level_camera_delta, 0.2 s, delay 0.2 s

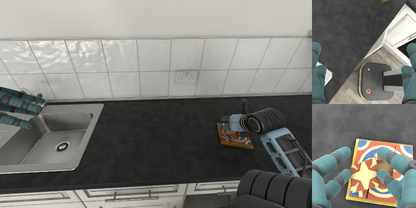R 334 437 465, 5 71 70, 100 0 -7, 34, tips 19 -25 131, 19 25 131, -19 27 131, -19 -26 131. L -299 211 270, 72 63 28, 59 -34 -73, 112, tips 19 66 131, 19 -66 131, -19 -66 131, -19 66 131. Base. Camera 520, 0 58 82, 100 0 0

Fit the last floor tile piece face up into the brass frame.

R541521511500528500499i500500500m500485496r500515496 L500500500500500500500 B500500500
